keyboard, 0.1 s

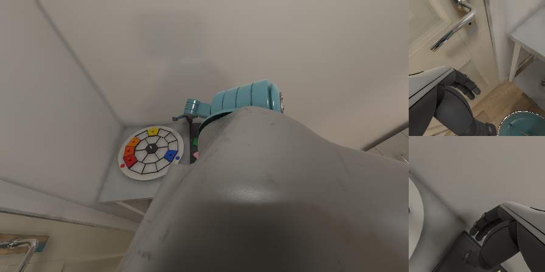R -81 582 559, 0 100 0, -15 0 99, 28, tips 15 25 124, 23 68 125, 6 68 125. L -297 500 -99, 44 88 18, 90 -44 -5, 60, tips 15 -9 124, 21 -84 125, 4 -84 125. Base. Head -73 52. Camera 672, 0 78 62, 100 0 0

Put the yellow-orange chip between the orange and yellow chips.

R> d29 w1 e1
